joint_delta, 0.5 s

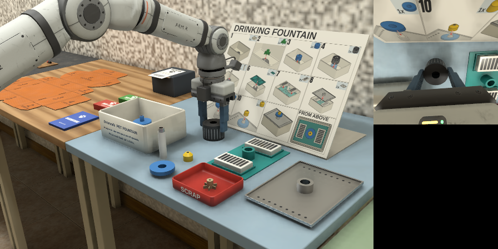R joints -9 62 50 0 68 -2, 777 120 37, -1 0 -100, 19 -98 -1, 59. Torso joints 497. Camera 150 -690 444, 52 77 -37, 82 -57 -6

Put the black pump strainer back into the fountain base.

R500493500500506500489
